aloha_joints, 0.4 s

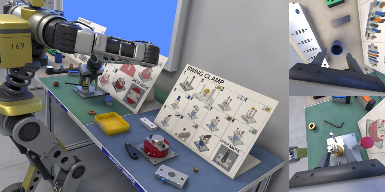R joints 80 32 -108 126 55 -44 24, 304 31 69, 9 56 -82, 99 -15 0, 42. L joints 85 70 -94 61 -87 82 -138, 450 559 104, 0 0 -100, 78 -62 0, 64. Torso joints 360. Base. Camera -436 -1015 567, 70 60 -40, 69 -72 12
[1.490, 1.220, -1.642, 1.064, -1.521, 1.427, -2.403, 0.58, 1.402, 0.562, -1.887, 2.208, 0.968, -0.766, 0.411, 0.39, 0.360, 0.000, 0.000, 0.000]

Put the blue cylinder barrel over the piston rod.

[1.479, 1.219, -1.644, 1.065, -1.519, 1.415, -2.402, 0.58, 1.404, 0.566, -1.886, 2.211, 0.970, -0.765, 0.409, 0.39, 0.360, 0.000, 0.000, -0.001]
